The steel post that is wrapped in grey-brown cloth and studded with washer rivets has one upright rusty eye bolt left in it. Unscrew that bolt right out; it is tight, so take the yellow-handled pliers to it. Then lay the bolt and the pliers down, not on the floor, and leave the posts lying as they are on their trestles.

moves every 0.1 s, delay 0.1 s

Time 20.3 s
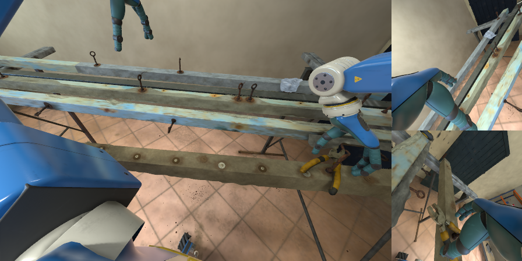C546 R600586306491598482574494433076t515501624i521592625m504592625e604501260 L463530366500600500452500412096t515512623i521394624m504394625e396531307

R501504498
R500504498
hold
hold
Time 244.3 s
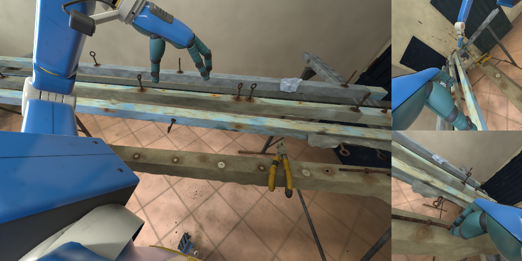C546 R635588297490599505552501585000t513542625i518550625m507545562e630517192 L497539332508598518400509498096t515513623i521394624m504393625e413553328

Rm500500501
hold
hold
hold
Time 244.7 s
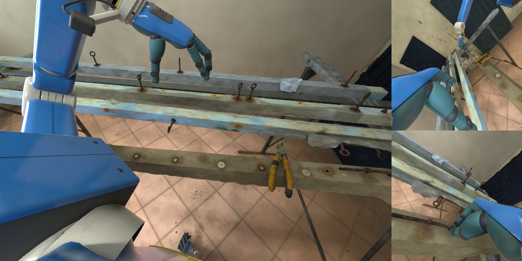C546 R635588297490599505552501585000t513542624i517551625m507545563e630517192 L497539332508598518400509498096t515513623i521394624m504393625e413553328

Ri501492497
Rt503509497
Ri501491497
Rm500500499
Rt503510497
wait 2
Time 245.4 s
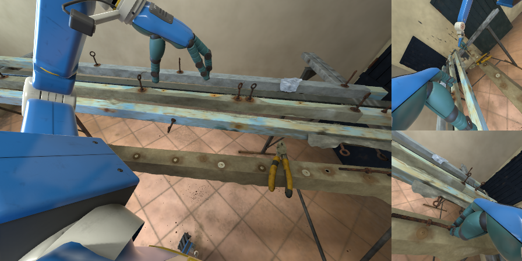C546 R635588297490599505552501585000t513542624i517550625m507545563e630517192 L497539332508598518400509498096t515513623i521394624m504393625e413553328

Rt503508497i501492497
Ri501493498
Rm500500501
hold
Rt503509498
hold
